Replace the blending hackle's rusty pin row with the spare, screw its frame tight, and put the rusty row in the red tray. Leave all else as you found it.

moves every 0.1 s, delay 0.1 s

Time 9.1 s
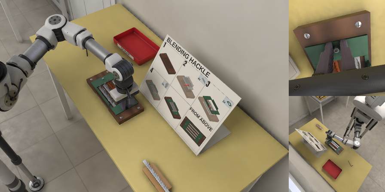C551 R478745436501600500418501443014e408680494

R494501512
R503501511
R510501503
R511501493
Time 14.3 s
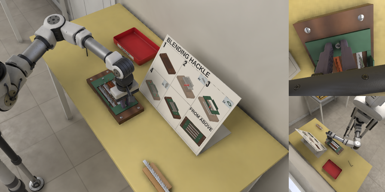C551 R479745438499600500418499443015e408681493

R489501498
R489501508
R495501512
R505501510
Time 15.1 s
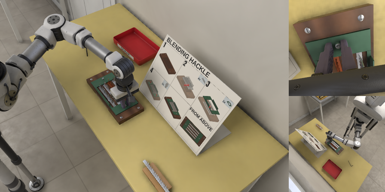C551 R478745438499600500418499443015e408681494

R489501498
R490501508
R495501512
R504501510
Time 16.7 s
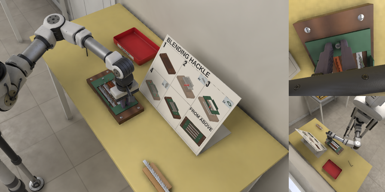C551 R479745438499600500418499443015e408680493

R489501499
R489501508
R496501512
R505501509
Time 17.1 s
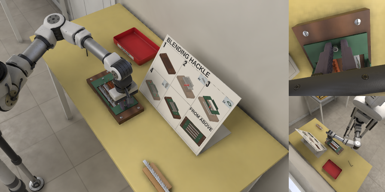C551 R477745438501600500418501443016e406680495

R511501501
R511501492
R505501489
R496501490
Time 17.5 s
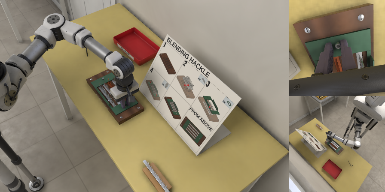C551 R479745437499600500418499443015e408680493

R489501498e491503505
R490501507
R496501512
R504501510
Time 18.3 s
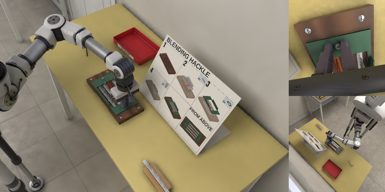C551 R478745438499600500418499443015e408681494

R489501498
R490501508
R496501512
R505501509
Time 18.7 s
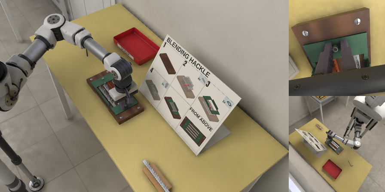C551 R476745438500600500418500443014e405680495

R512501501
R511501492
R507501491
R501501494
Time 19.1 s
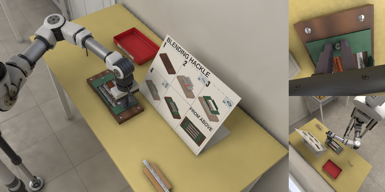C551 R478745438499600500418499443015e408681494

R499501497
R499501498
hold
hold
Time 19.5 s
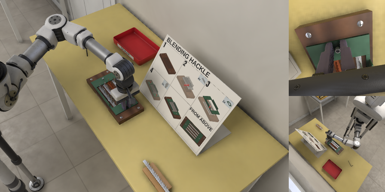C551 R479745437500600500418500443013e408680493

R497501497
R494501496
R491501501
R490501508
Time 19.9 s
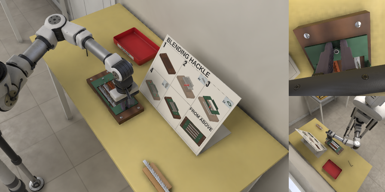C551 R478745436501600500418501443015e407680494

R496501512
R505501509
R512501501
R511501492
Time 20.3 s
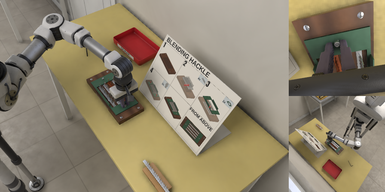C551 R477745440499600500417499443014e405680495

R504501489
R495501491
R489501499
R489501507
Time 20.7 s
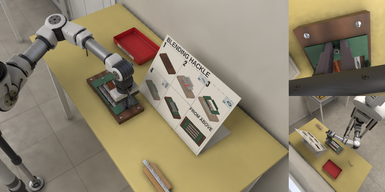C551 R478745436500600500418501443015e407680494

R493501509
R500501505
R502501503
hold
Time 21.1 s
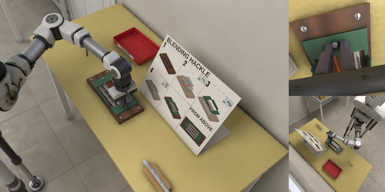C551 R477745439500600500418500443013e405680495

hold
hold
R502501498
R504500496500500500487
hold
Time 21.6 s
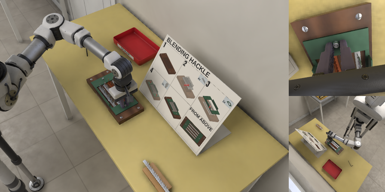C551 R477745438500600500418500443013e406680494

R501500498
hold
hold
hold
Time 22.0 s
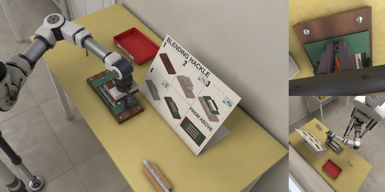C551 R478745438500600500417500444009e407680494

R500500500500496500500
R500500500501476500500
R500500500501453500500e500498500
R500500500500441499500
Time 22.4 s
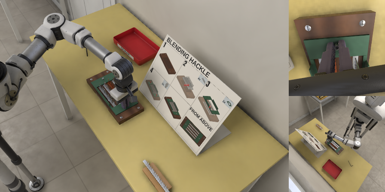C551 R478745438500600501441500419009e407679494

R500500500500439499500
R500500500500439499500
R501500500500440500500
R500499500500439500500
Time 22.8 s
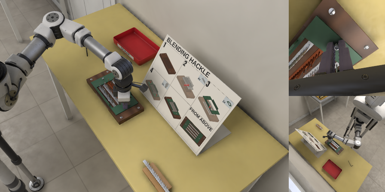C551 R478745438500600500514500401009e407677494

R500499500501443499500
R500500501501464499500
R500500501500486500500
hold
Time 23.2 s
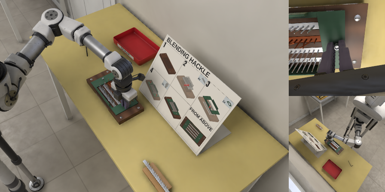C551 R478745438500600500571500430009e407673493

hold
R500500500500500500510
R501500500500500500506
hold
R500500501
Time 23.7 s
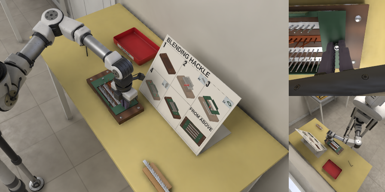C551 R478745438500600500572500431015e407673493

R499499500
R499489501
R498477503
R493471511
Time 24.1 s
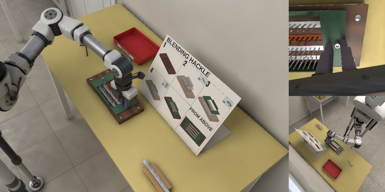C551 R477740438500600500572500431015e405671493

R487473518500504500500
R485481521500521500500
R486489520500539501500
R486495519500550501500
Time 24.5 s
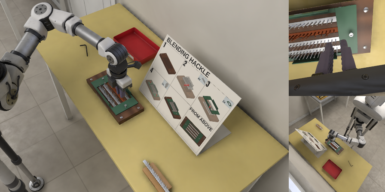C551 R472732445500600500557500418015e398668495

R485497521500553501500e478516511
R482498525500554500500
R480499528500555500500
R479499529500555501500
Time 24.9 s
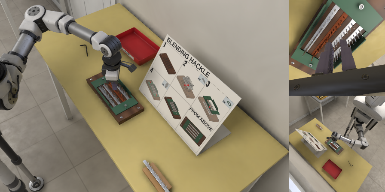C551 R466730455500600500484500401015e389674500

R479500529500555501503
R481501527500555501500
R483503524500554501500
R486504520500553501500
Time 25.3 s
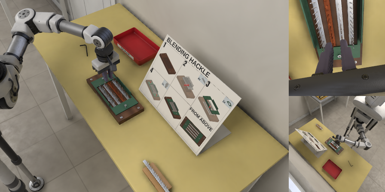C551 R458731467500600500418500443015e376680503

R487505518500549501500
R485509520500533500500
R484515522500516500500
R488519516
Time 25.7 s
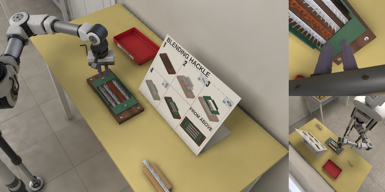C551 R451735477500600500400500499018e365686504

R495519508e494513500
R499512502
R500505501
hold
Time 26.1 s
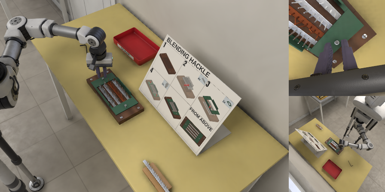C551 R450740479500600500400500499018e363690504

hold
R500506500500495500500
R500512500500492500500
R500512500500494500500
R500507500500497500500
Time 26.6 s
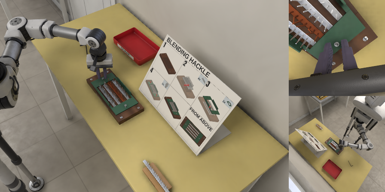C551 R449743479500600500400500492018e363691504

R500503500
hold
hold
R500500500500500500482
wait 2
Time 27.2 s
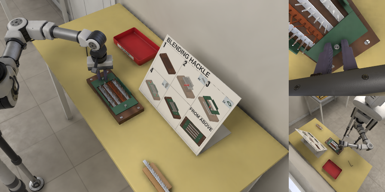C551 R449744479500600500400500491018e363692504

hold
hold
hold
R500500500500489500500
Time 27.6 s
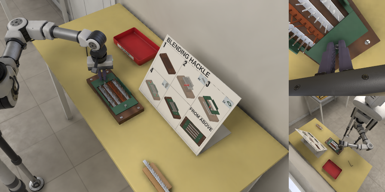C551 R450744479500600500400500491008e363692504

R500500500500468500500
R500500500500452500500
R500500500500447500500
R499500500500446500500e499500500
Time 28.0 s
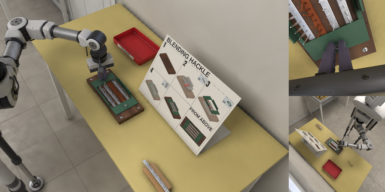C551 R450744479500600500412500453008e363691504

R499500500500446500500
R499500500500446500500
R499500499501446500500
R499500499501458500500
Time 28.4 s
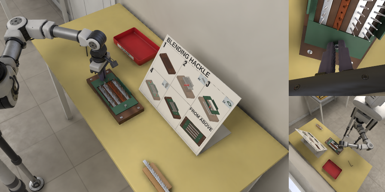C551 R450744479500600500480500402008e362689504

R499500499500479500500
hold
hold
R500500500500500500500
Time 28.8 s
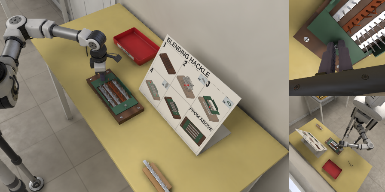C551 R450744479501600500509500400008e362689504

hold
hold
hold
R500500500500500500510
R500500500500500500505
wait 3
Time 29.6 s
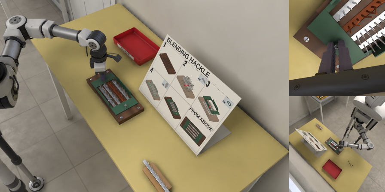C551 R450744479501600500509500400013e362689504

R503500500
R506501500500500501500
R506501498
R503501494
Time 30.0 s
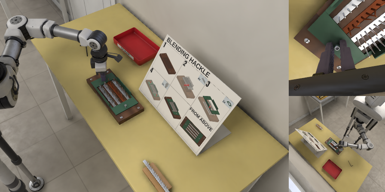C551 R451744479500600500509500400013e365689504

R495500493
R488500494
R488500500
R493500508
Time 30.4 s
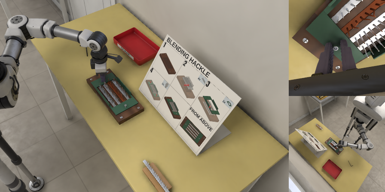C551 R449745478500600501510501400014e362688504

R503500510
R511500507
R512500500500500500500
R507500492
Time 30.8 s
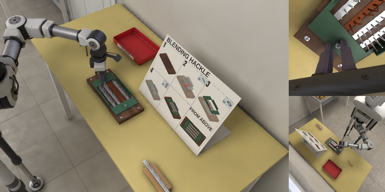C551 R450744480499600499509499400015e363689504

R497500490
R488500493
R487500500
R493500508
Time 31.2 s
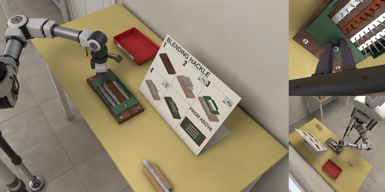C551 R449745478500600501509501400014e361688504

R503500510
R511500507
R512500500
R507500492
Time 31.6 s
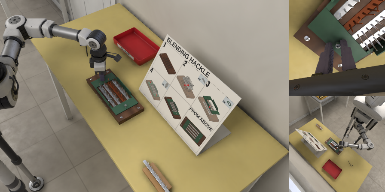C551 R451744480499600499508499400014e364688504

R497500490
R488500493
R488500500
R493500508
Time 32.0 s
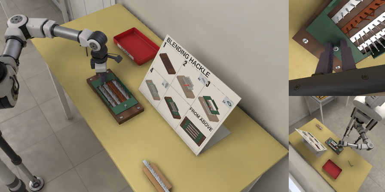C551 R449744478500600500509501400015e363688504

R503500510
R511500507
R512500500
R507500492e508504501
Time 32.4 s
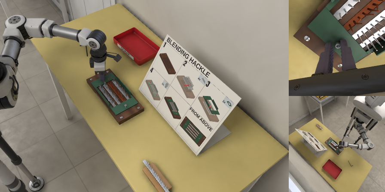C551 R450744480499600499508499400015e363688504

R497501490e501504500
R489500493
R487500500
R493500508
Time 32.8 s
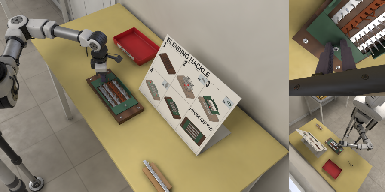C551 R450745478500600501509501400015e363689504

R503500510
R512500507
R513500500
R507500492
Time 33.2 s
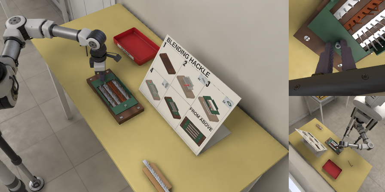C551 R450744480499600499508499400015e363689504

R497500490
R488500493
R488500500
R493500508
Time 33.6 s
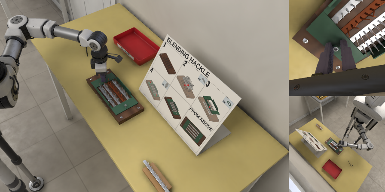C551 R450744478500600500509500400015e363689504

R503500510
R511501507
R511500503
R506500498
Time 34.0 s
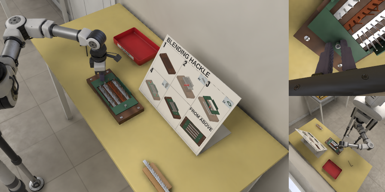C551 R450744480499600499508499400015e363689504

hold
R500500498
hold
hold
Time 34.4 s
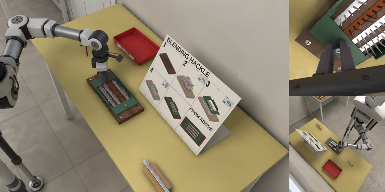C551 R451744479500600500509500400013e364689504

R501500497
R501500493
R495500493
R488500495
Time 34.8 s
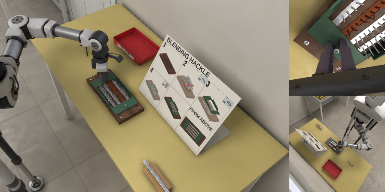C551 R451744478500600500509500400015e365688504

R488500502
R494500509499500500500
R505500510
R513500505
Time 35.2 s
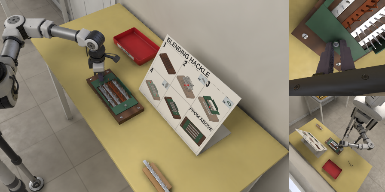C551 R448744479500600500509500400014e361688504

R512501498
R505501491
R495500490
R488499494
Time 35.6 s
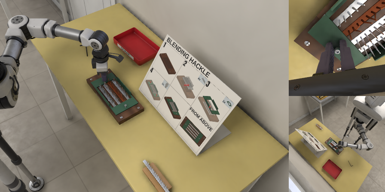C551 R451745479500600500509500400014e364688504

R488499502
R495500509
R505500510
R512500506
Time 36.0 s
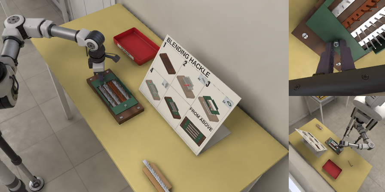C551 R448744480500600500509500400014e361688504

R510500502
R504500497
hold
hold
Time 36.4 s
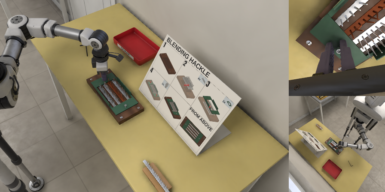C551 R451744479500600500509500400013e364688504

hold
R497500499e498505500
R494500499500500500487e494505500
Re495502500
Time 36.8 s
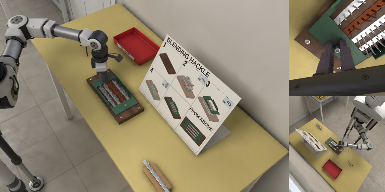C551 R450744479500600500509500400013e364689504

hold
R500500499
hold
R500500500
R500500500500496500500
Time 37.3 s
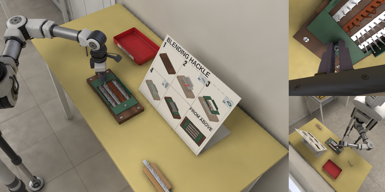C551 R450744479500600500509500400009e363689504

R500500500500476500500
R500500500500453500500
R500500500501442500500
R500499500501440500500
